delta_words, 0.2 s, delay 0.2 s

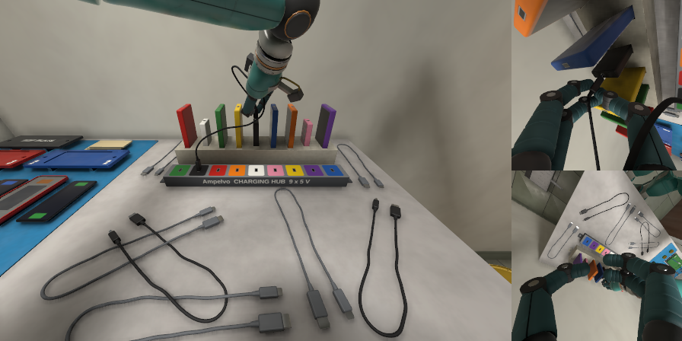R 271 -108 270, -26 97 1, -75 -20 -64, 16, tips 0 -17 129, 12 16 131, -12 16 130. L -8 110 457, -22 71 66, -53 48 -70, 0, tips 0 4 143, 12 -12 147, -12 3 143. Base. Head 0 33. Camera 259, 0 54 84, 100 0 0

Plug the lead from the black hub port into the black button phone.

R right 0 open 1t500499500i500500500m500500500 L left 3 down 19 near 3 tipright 1t500470478i500530483m500520487 E500500
